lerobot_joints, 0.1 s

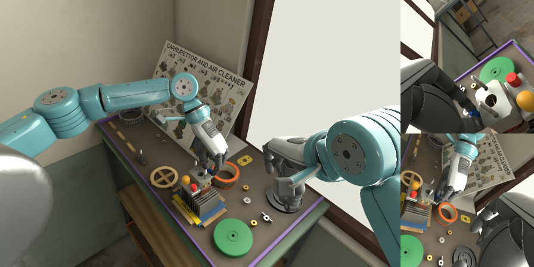R joints 125 63 -74 109 106 -83 11, 479 -243 265, 0 0 -100, 76 66 0, 29, tips 16 17 107, 16 77 108, 6 44 74. L joints 109 4 -85 54 122 -72 -51, 563 -71 127, -3 -4 -100, 16 99 -4, 2, tips 16 -34 124, 16 -57 125, 7 -45 63. Torso joints 198. Base. Camera 161 -267 620, 66 38 -64, 53 -85 4
{"right_j1.pos": 125.1, "right_j2.pos": 63.1, "right_j3.pos": -73.6, "right_j4.pos": 108.8, "right_j5.pos": 106.1, "right_j6.pos": -83.4, "right_j7.pos": 10.9, "right_grip.pos": 30, "right_thumb_x.pos": 15.7, "right_thumb_y.pos": 16.8, "right_thumb_z.pos": 107.0, "right_index_x.pos": 16.0, "right_index_y.pos": 77.2, "right_index_z.pos": 107.7, "right_middle_x.pos": 6.1, "right_middle_y.pos": 43.7, "right_middle_z.pos": 74.3, "left_j1.pos": 109.2, "left_j2.pos": 3.7, "left_j3.pos": -85.2, "left_j4.pos": 53.9, "left_j5.pos": 122.5, "left_j6.pos": -72.5, "left_j7.pos": -50.7, "left_grip.pos": 2, "left_thumb_x.pos": 16.0, "left_thumb_y.pos": -34.0, "left_thumb_z.pos": 123.8, "left_index_x.pos": 15.9, "left_index_y.pos": -57.4, "left_index_z.pos": 125.4, "left_middle_x.pos": 6.7, "left_middle_y.pos": -44.9, "left_middle_z.pos": 62.9, "t1.pos": 197.5, "forward.pos": 0.0, "left.pos": 0.0, "turn_left.pos": 0.0}

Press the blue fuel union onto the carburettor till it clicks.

{"right_j1.pos": 125.0, "right_j2.pos": 63.0, "right_j3.pos": -73.7, "right_j4.pos": 108.6, "right_j5.pos": 106.0, "right_j6.pos": -83.4, "right_j7.pos": 10.8, "right_grip.pos": 30, "right_thumb_x.pos": 15.8, "right_thumb_y.pos": 16.5, "right_thumb_z.pos": 106.9, "right_index_x.pos": 16.0, "right_index_y.pos": 77.6, "right_index_z.pos": 107.5, "right_middle_x.pos": 6.1, "right_middle_y.pos": 43.6, "right_middle_z.pos": 74.7, "left_j1.pos": 108.2, "left_j2.pos": 3.7, "left_j3.pos": -85.4, "left_j4.pos": 54.1, "left_j5.pos": 121.9, "left_j6.pos": -71.9, "left_j7.pos": -51.0, "left_grip.pos": 0, "left_thumb_x.pos": 20.5, "left_thumb_y.pos": -66.3, "left_thumb_z.pos": 108.8, "left_index_x.pos": 22.8, "left_index_y.pos": -25.7, "left_index_z.pos": 108.5, "left_middle_x.pos": 6.7, "left_middle_y.pos": -45.0, "left_middle_z.pos": 62.8, "t1.pos": 197.2, "forward.pos": 0.0, "left.pos": 0.0, "turn_left.pos": 0.0}
